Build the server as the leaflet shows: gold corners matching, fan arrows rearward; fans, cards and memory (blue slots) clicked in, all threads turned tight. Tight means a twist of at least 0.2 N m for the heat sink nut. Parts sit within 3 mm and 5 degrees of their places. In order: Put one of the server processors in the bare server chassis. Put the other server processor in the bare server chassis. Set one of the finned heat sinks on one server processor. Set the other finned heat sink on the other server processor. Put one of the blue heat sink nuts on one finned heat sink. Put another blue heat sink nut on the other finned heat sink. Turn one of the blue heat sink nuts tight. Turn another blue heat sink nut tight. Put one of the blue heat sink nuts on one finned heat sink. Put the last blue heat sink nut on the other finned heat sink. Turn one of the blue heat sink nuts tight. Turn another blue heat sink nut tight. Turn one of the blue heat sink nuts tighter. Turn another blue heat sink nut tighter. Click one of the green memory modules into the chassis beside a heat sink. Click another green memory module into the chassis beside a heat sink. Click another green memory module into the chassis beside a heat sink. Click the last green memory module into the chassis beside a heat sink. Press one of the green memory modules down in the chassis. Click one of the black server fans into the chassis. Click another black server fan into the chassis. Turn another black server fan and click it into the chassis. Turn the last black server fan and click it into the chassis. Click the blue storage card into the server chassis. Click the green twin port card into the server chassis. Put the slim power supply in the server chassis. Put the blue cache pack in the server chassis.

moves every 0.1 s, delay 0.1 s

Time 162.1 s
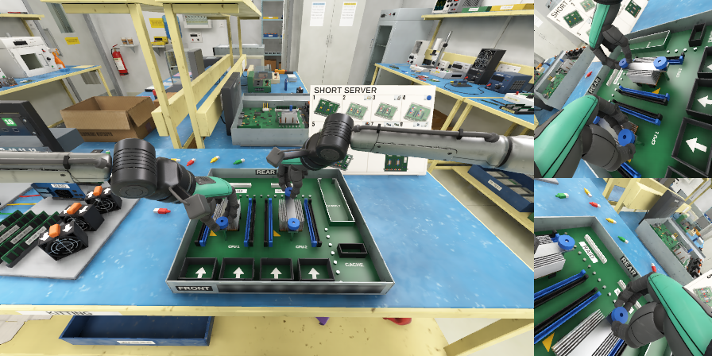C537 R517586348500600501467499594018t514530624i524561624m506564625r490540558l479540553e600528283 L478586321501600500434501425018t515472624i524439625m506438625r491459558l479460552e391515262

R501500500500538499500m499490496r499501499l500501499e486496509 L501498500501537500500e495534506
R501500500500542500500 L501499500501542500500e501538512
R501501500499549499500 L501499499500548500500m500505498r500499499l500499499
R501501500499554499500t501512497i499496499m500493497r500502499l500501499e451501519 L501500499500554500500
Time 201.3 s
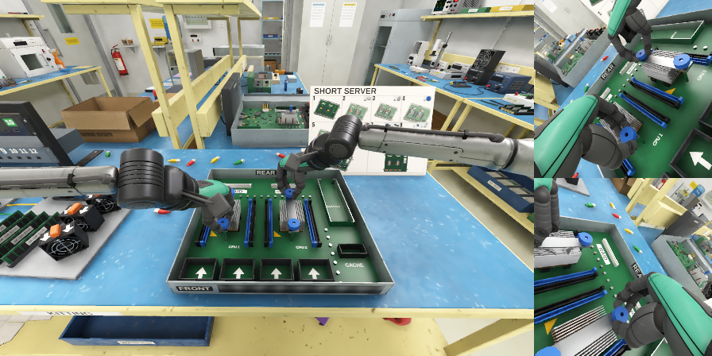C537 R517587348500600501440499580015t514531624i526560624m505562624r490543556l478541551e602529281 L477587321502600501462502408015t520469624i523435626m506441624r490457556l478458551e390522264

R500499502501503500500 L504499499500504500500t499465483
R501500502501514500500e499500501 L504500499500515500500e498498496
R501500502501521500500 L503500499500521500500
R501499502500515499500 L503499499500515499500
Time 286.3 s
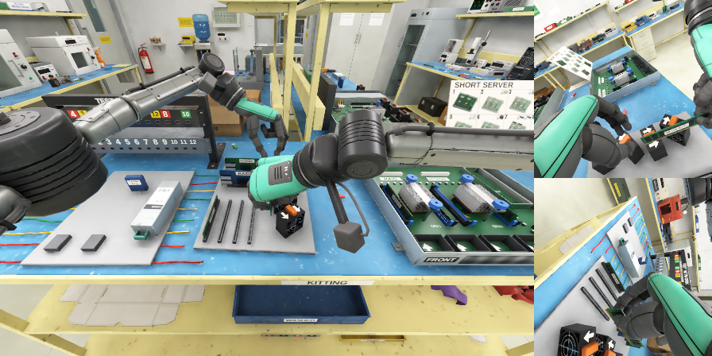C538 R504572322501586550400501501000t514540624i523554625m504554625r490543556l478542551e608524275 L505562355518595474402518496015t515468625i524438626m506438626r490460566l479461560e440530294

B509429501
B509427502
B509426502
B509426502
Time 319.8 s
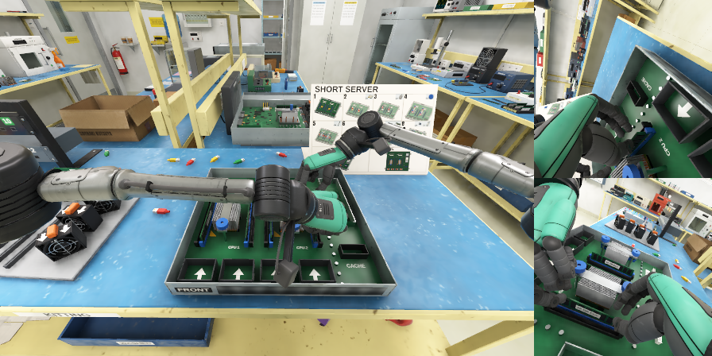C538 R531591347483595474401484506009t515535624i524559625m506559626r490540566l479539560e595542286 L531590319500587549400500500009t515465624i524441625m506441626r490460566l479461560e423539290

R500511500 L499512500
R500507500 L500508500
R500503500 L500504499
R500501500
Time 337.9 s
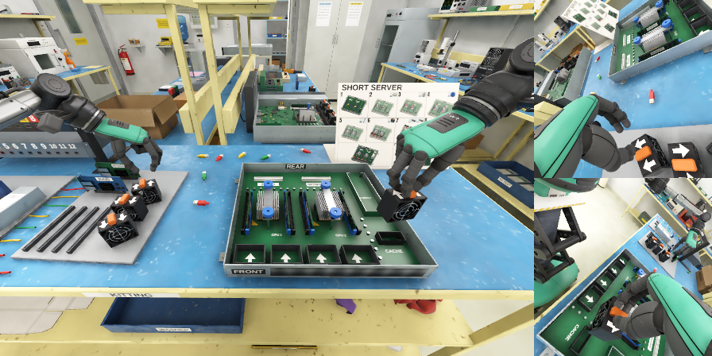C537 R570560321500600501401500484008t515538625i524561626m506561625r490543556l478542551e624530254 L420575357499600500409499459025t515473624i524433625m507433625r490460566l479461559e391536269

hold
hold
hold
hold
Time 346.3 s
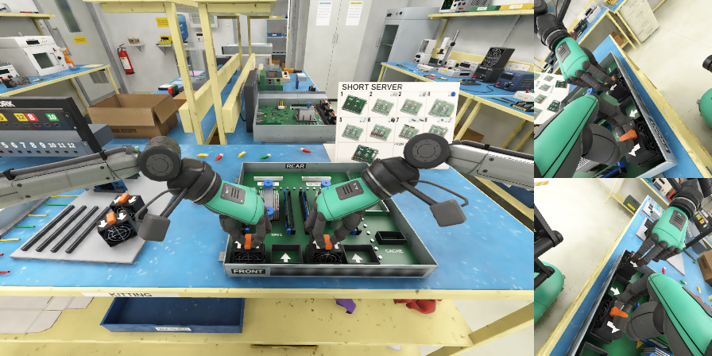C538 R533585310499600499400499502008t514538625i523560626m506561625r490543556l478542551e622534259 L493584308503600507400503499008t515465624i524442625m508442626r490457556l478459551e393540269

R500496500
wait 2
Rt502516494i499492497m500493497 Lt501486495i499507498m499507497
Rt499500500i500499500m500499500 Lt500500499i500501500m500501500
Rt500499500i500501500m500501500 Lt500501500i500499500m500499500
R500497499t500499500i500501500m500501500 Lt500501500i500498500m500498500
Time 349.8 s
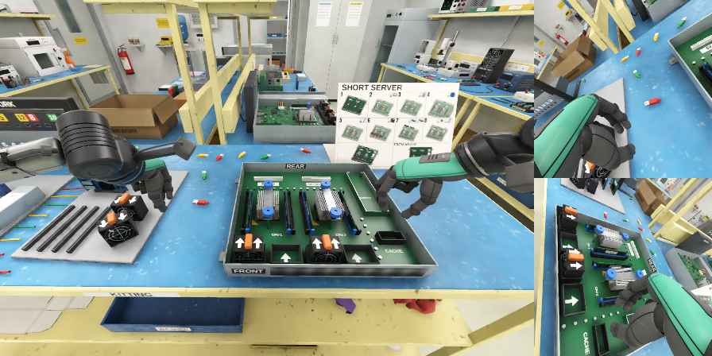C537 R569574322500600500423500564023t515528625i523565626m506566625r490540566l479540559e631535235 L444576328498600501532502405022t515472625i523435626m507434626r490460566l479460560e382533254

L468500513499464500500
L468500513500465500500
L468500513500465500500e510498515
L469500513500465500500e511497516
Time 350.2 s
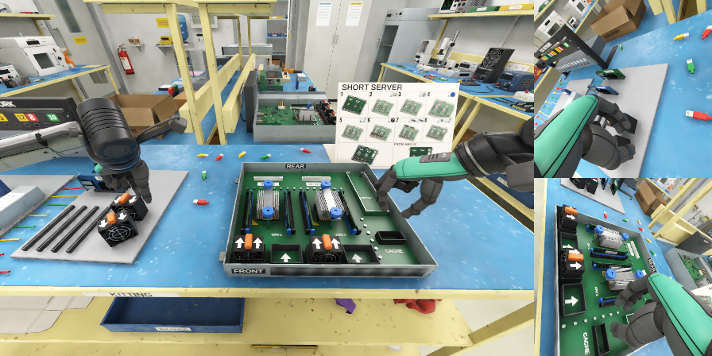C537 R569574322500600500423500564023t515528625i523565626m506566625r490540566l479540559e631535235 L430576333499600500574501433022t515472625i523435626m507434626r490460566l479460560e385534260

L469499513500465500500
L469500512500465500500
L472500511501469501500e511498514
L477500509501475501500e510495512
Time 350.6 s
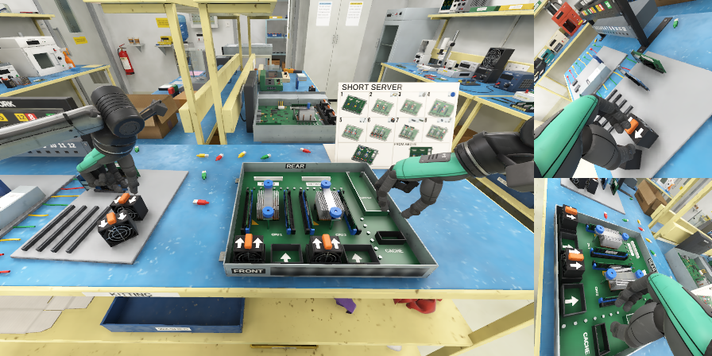C537 R569574322500600500423500564023t515528625i523565626m506566625r490540566l479540559e631535235 L417576339500600500598500478022t515472625i523435626m507434626r490460566l479460560e390533266

L485499506501483501500e506493506
L494499503500492500500
hold
hold
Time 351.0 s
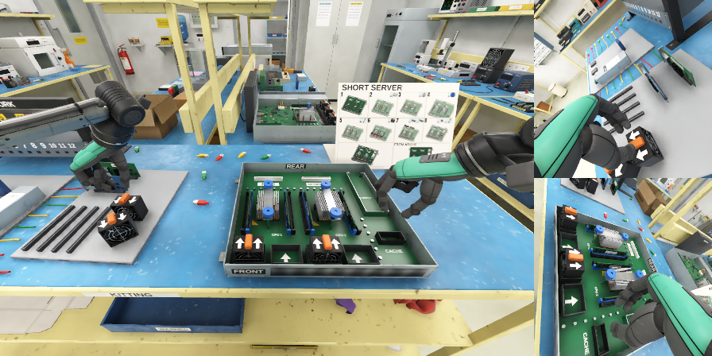C537 R569574322500600500423500564023t515528625i523565626m506566625r490540566l479540559e631535235 L411576342500600500600500504022t515472625i523435626m507434626r490460566l479460560e393531269

L500500499
L500504499t500501500i500498500m500499500
L501510497e498497497
L501516496e498496497
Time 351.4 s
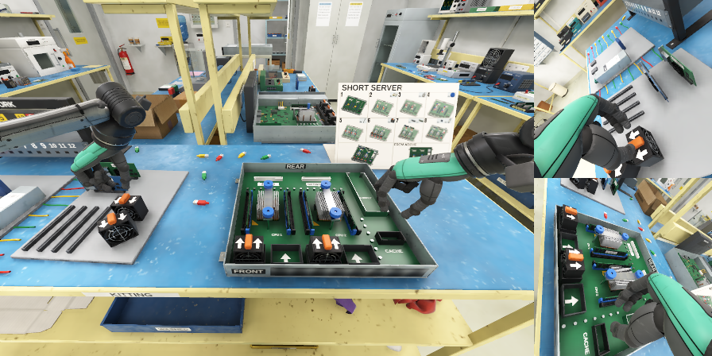C537 R569574322500600500423500564023t515528625i523565626m506566625r490540566l479540559e631535235 L411577341500600500600500504023t515473625i523434626m507434626r490460566l479460560e393531269

L501517497
L501517498
L501514499500501500500
L500509500
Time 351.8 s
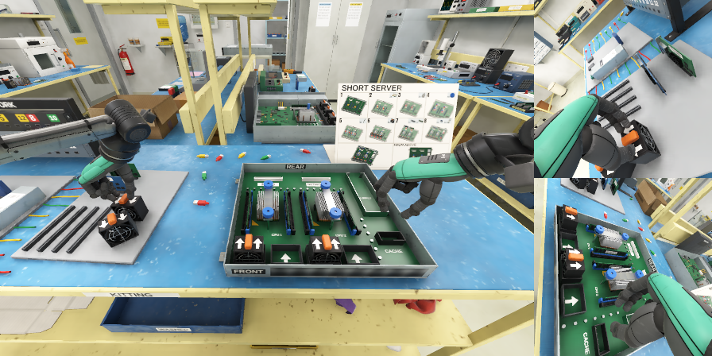C537 R569574322500600500423500564023t515528625i523565626m506566625r490540566l479540559e631535235 L411584340500600500600500504025t514473625i523433626m507433626r490460566l479460560e392532269

L500504500
Lt501500500
hold
Li501500500m499500500
R495500500500505500500t500499500i500502500m501501501 Lt501495500i500506500m500506500
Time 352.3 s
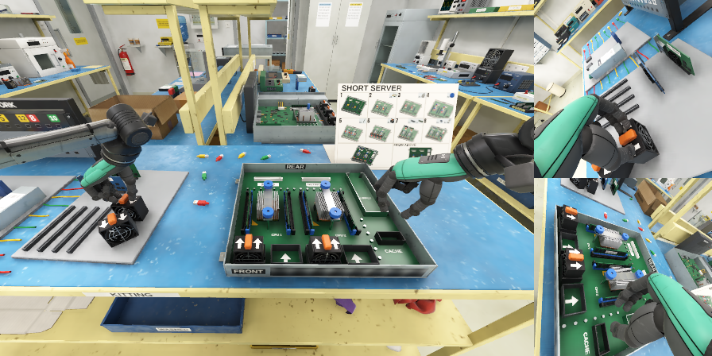C537 R569574322500600500423500564023t515528625i523565626m506566625r490540566l479540559e631535236 L411585341500600500600500503025t514473624i523433626m507433626r490460566l479460560e392532269

R486500501500513500500
R475500502500523499500 Li500507500m500506500
R467500503500530499500 Lt500495500i500508499m500506499
R463500503500534499500e494491528 Lt500495500i500508499m500506499
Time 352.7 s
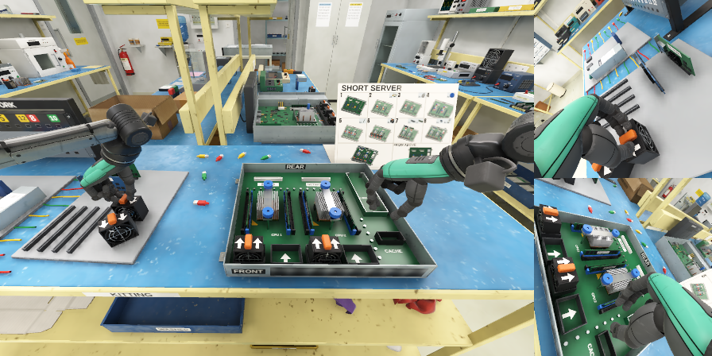C537 R562575322500600500440500580025t515527625i523567626m507567626r490540566l479540559e630534237 L411585341499600501600501503015t515469624i524437626m507439626r490460566l479460560e392532269

R462500503500535500500 Lt500500499i500508499m500506500
R463499504501535500500 Lt500495499i499503499m499503499
R462500504501536500500 L500503500t501484495i498507497m499507496r500500498l500500498
R463499504500536500500 L501497500t503473490i497511495m499511494r500500497
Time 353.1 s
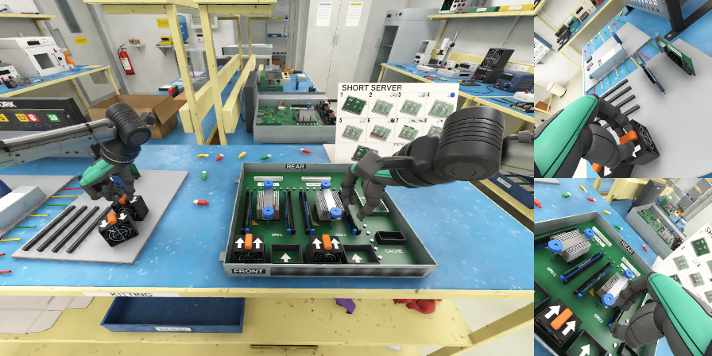C537 R546574323500600500484500599025t515527625i523567626m507567626r490540566l479540559e626530252 L411585340500600500600500503011t515468624i524442626m506442626r490460566l479460559e392532269

R463500503500536500500e455484559 L500487500t504471488i497513495m499513493l501500497
R463499503500535500500e448484555 L500470500500501500500i498514494m499514493r500500497
R462499503501535499500e442486550 L501453499500503500500r500500497l501499498e499477496
R462499502500535499500e438485543 L505450496500511500500i498515494l500500498e497469490
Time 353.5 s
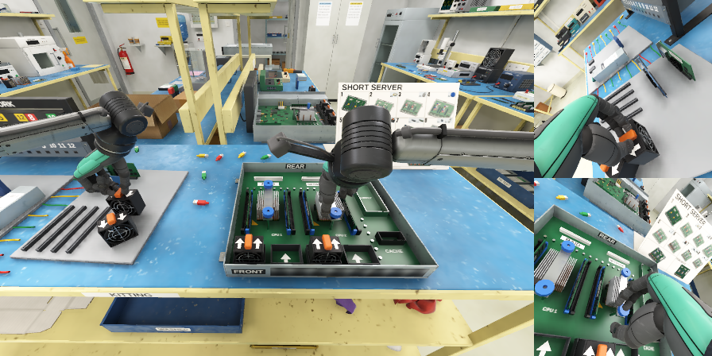C537 R531574324500600500534500594025t515527625i523567626m507567626r490540566l479540559e609524274 L411577340500600500600500502008t515465624i524442625m506442625r490460563l479460556e392531268

R462500502500535500500e435477533 L509460493500523500500t503473488r500500497l500500498e490476483
R467500502500531500500e441474521 L511476490500532500500e485490476
R473499502500525499500e451478512 L512486489500535499500r500499497l500499498e483499474
R482499501500516500500e468485505 L512491490500536499500
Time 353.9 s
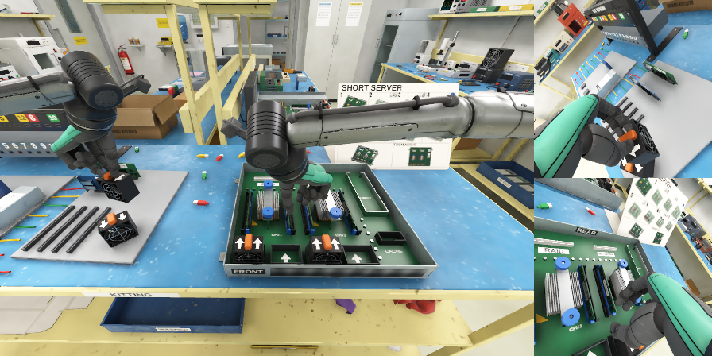C537 R516575325500600500573500568025t515527625i523567626m507567626r490540566l479540559e583516289 L415564337499600500595501468008t515465624i525442625m506442625r490460560l479460554e389522262

R492500500500508500500e485494502 L513495490500536500500
L514497490500535500500r499499498l500499498
L514498489500535500500
L512498490500535499500
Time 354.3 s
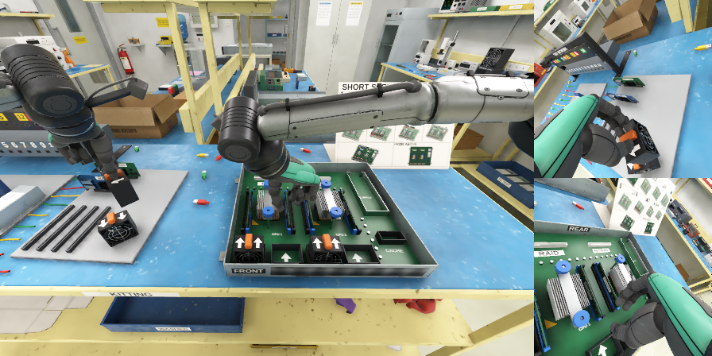C537 R513574325500600500580500560025t515527625i523567626m507567626r490540566l479540559e574512290 L420561333500600500567500426008t515465624i525442625m506442625r490459557l478459552e382524251

L511498490500535499500r500498499
L511498490500535499500
L512498489500536500500
L513498489500536500500
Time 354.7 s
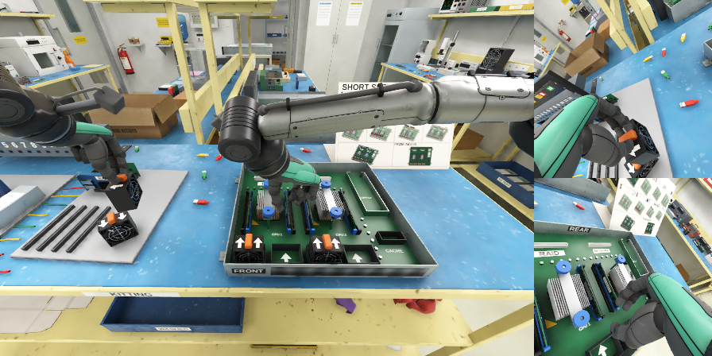C537 R513574325500600500580500560025t515527625i523567626m507567626r490540566l479540559e574512290 L425561329500600500522500403008t515465624i525442625m506442625r490457556l478458551e378529241

L513498490500535499500
L512498490500535499500
L511498490500535499500
L512499490500535500500
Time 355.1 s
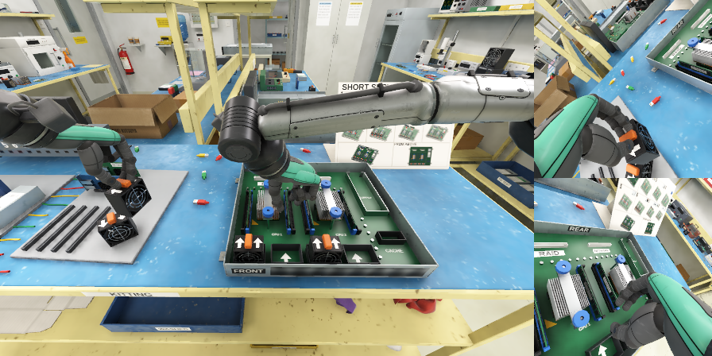C537 R513574325500600500580500560025t515527625i523567626m507567626r490540566l479540559e574512290 L431560325500600500472500404008t515465624i525442625m506442625r490457556l478458551e376532234

L512499491500535500500
L511498492500531499500
L508499493500525499500
L505499495500517500500
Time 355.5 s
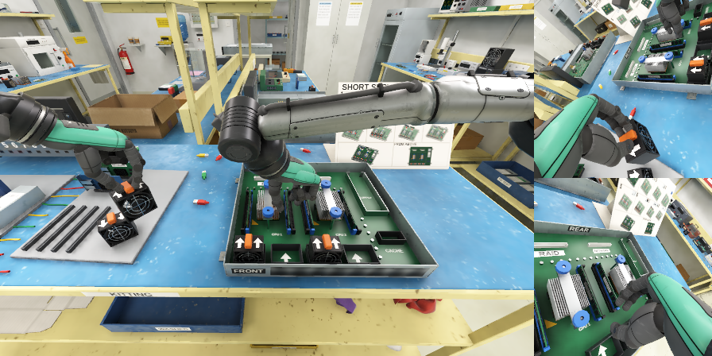C537 R513574325500600500580500560025t515527625i523567626m507567626r490540566l479540559e574512290 L435560321501600500432500427008t515465624i525442625m506442625r490457556l478458551e376532234

L503499497500508500500
L501499499
hold
hold
B500502500
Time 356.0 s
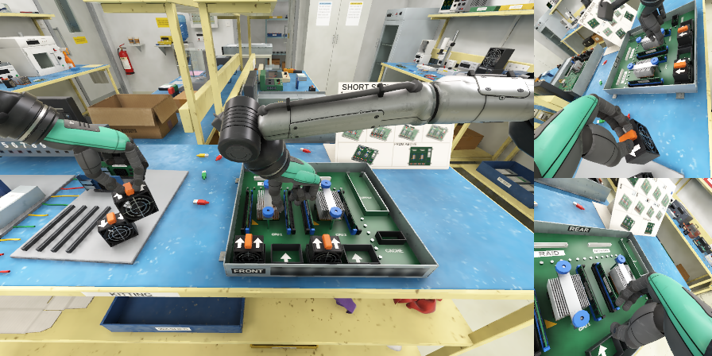C537 R513574325500600500580500560025t515527625i523567626m507567626r490540566l479540559e574512290 L436560320501600500424500435008t515465624i525442625m506442625r490457556l478458551e376532235

B500506500
B500514500
B500522500
B500530499
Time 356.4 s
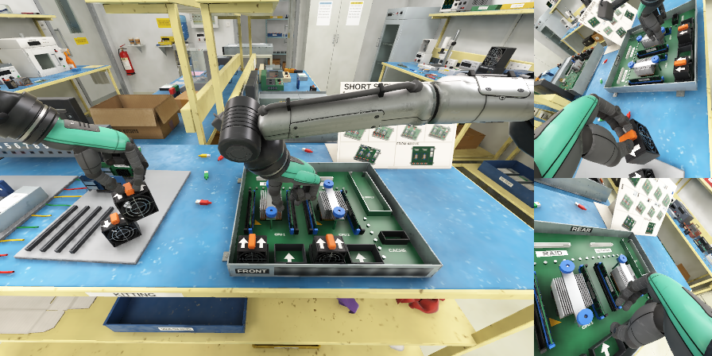C537 R513574325500600500580500560025t515527625i523567626m507567626r490540566l479540559e574512290 L436560320500600500424500435008t515465624i525442625m506442625r490457556l478458551e376532235

B500536499
B500542499
B500547500
B500551500
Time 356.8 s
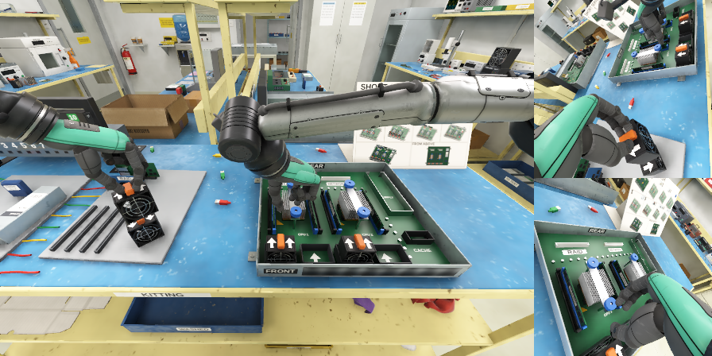C537 R513574325500600500580500560025t515527625i523567626m507567626r490540566l479540559e576512290 L436560320500600500424500435008t515465624i525442625m506442625r490457556l478458551e378532235

B500555499
B500558499
B500561499
B500562499
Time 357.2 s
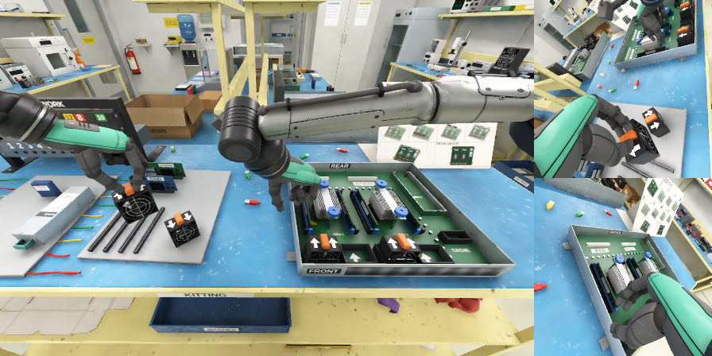C537 R513574325500600500580500560025t515527625i523567626m507567626r490540566l479540559e577512290 L436560320500600500424500435008t515465624i525442625m506442625r490457556l478458551e379532235

B500562499
B500560499
B499558500
B499555499
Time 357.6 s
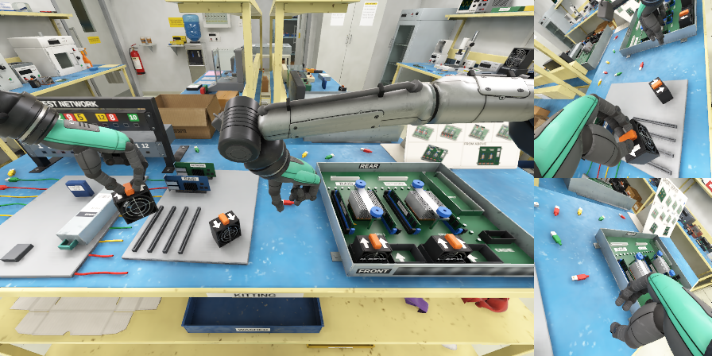C537 R513574325500600500580500560025t515527625i523567626m507567626r490540566l479540559e578512290 L436560320501600500424501435008t515465624i525442625m506442625r490457556l478458551e380532235

B500552499
B501547499
B500542500
B500536500
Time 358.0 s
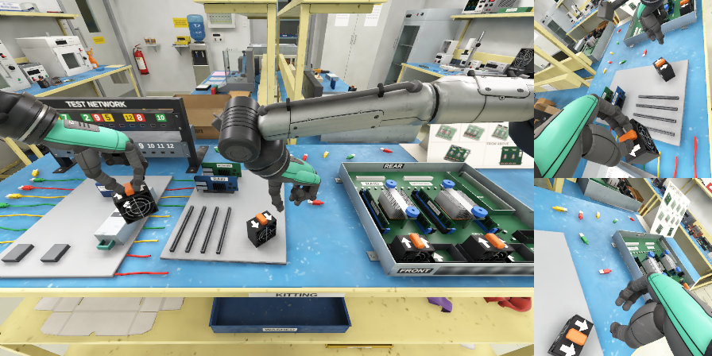C537 R513574325500600500580500560025t515527625i523567626m507567626r490540566l479540559e577512290 L437560320501600500424501435008t515465624i525442625m506442625r490457556l478458551e379532235

B500529500
B500521500
B500514500
B500507500
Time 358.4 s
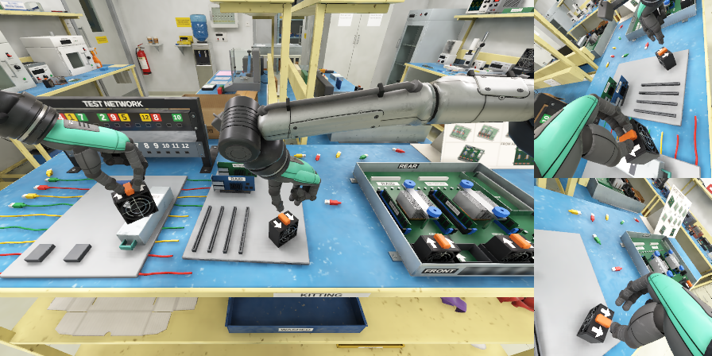C537 R513574325500600500580500560025t515527625i523567626m507567626r490540566l479540559e576512290 L437560320501600500424501435008t515465624i525442625m506442625r490457556l478458551e378532235

hold
hold
hold
hold
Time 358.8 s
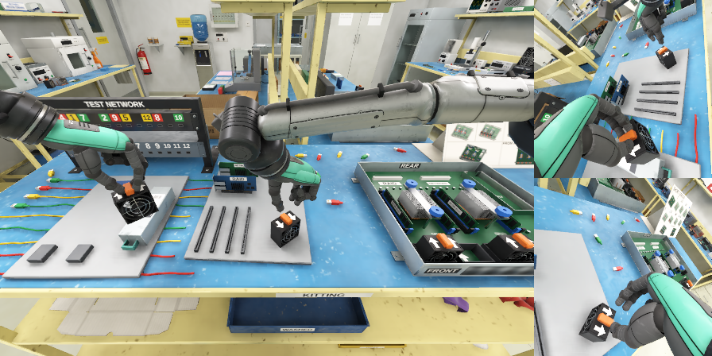C537 R513574325500600500580500560025t515527625i523567626m507567626r490540566l479540559e574512290 L436560320500600500424500435008t515465624i525442625m506442625r490457556l478458551e376532235

hold
R501502498500499500500
R503504497e504494497
R503503497500499500500
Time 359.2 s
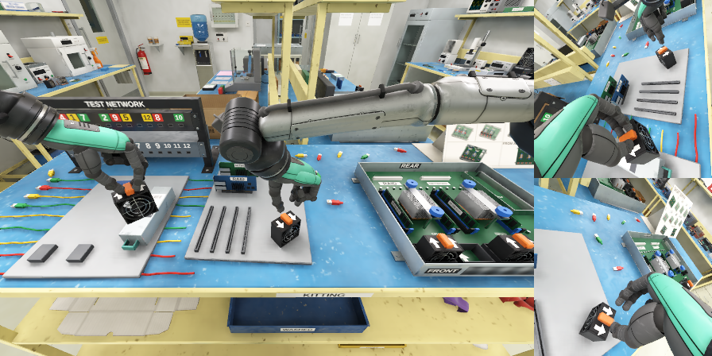C537 R513575324500600500579500561025t515527625i523567626m507567626r490540566l479540559e575512290 L436560320501600500424500435008t515465624i525442625m506442625r490457556l478458551e376532235

hold
hold
hold
R499507501e497498500
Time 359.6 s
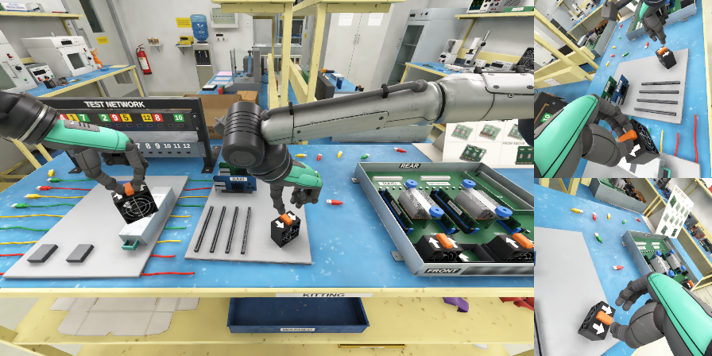C537 R514575324500600500579500561025t515527625i523567626m507567626r490540566l479540559e575511289 L436560320501600500424500435008t515465624i525442625m506442625r490457556l478458551e376532235

R498515502e492495500
R497520503e491500502
R497520502e493504503
R499518501
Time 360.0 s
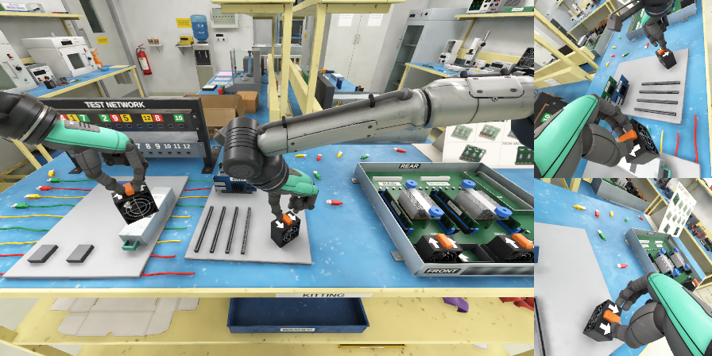C537 R513582325500600500579500561025t515527625i523567626m507567626r490540566l479540559e572510289 L436560320500600500424500435008t515465624i525442625m506442625r490457556l478458551e376532235

R500512501
R501507500
hold
hold
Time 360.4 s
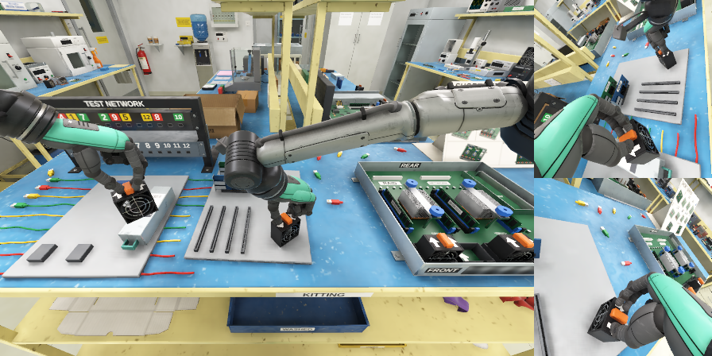C538 R512585326500600500579500561025t515527625i523567626m507567626r490540566l479540559e571512290 L436560320500600500424501435008t515465624i525442625m506442625r490457556l478458551e376532236

hold
Rt500504500i500496500m499496500
Rt500506500i500494500m500494500
hold
Rt500506499i500492499m500494499
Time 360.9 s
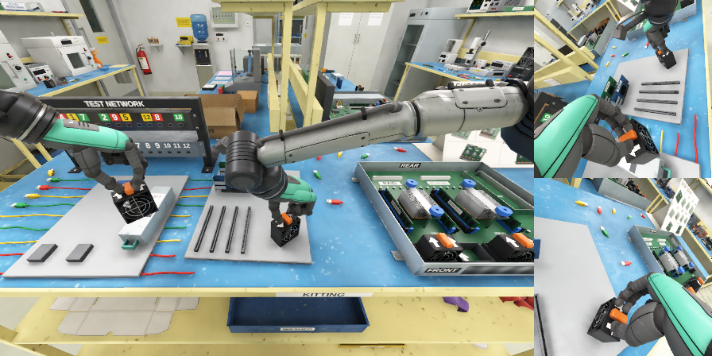C538 R513585326500600501579499561019t515530625i524565626m506563626r490540566l479540559e571512290 L436560320500600500424500435008t515465624i525442625m506442625r490457556l478458551e376532236

Rt500501500i500492499m500494500 Lt504473489i496515494m499515492
Ri500492499m500494500
Ri500493500m500499500
Rt500505498i499497499m500497498
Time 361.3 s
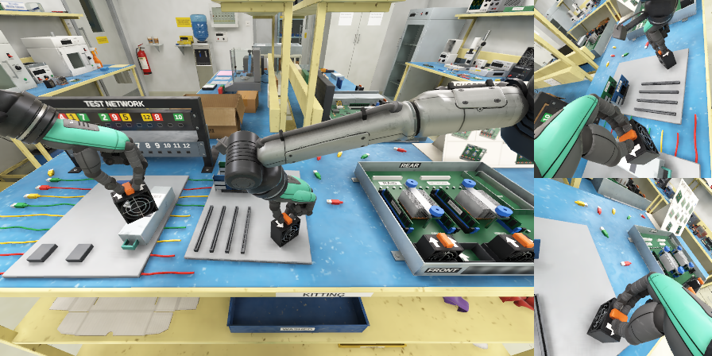C538 R513585326500600500579499561012t515532625i524558626m507558626r490540566l479540559e571512290 L436560320500600500424500435008t515466624i523442625m507443625r490457556l478458551e376532235

Rt501516495i498494497m499492496r500500498l500500498
Rt503526490i497489495m499488494r500500497
Rt503529488i497486494m499486493l500500497
Rr500500497
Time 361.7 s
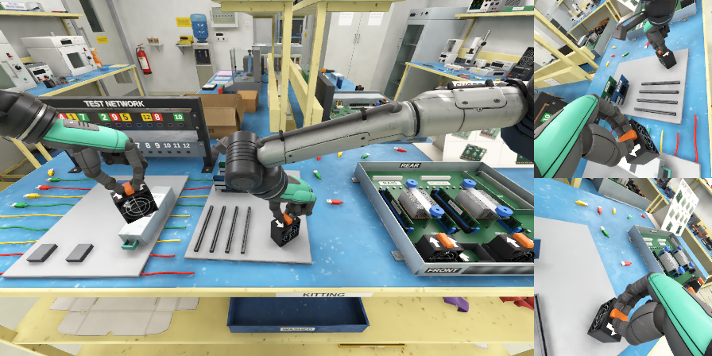C538 R513585326500600500579500561009t515534624i523558625m506557625r491540564l479540558e571512290 L436560320501600500424500435008t515466624i523442625m507443625r490457556l478458551e376532235

Rt503527489r500500497l501501498
Rl501501498
Rr500500497l500501498
hold
R500500499r499500497l500500498
R500492499
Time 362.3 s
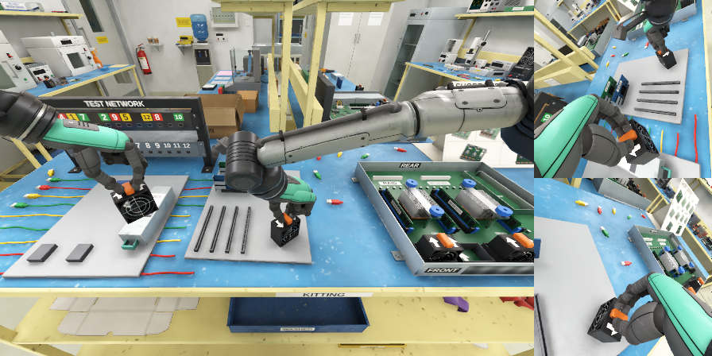C538 R513585326500600500579500561008t515534624i523557625m508557625r491540560l479541554e571512290 L436560320500600500424500435008t515466624i523442625m507443625r490457556l478458551e376532235

R500482499500499500500r500501498l500501498 L503499499500501500500
R503474497500490500500 L517499496500506500500
R506473495500479500500 L535499492500512500500
R509479493500471501500r499501499l500500499 L552499489501518500500
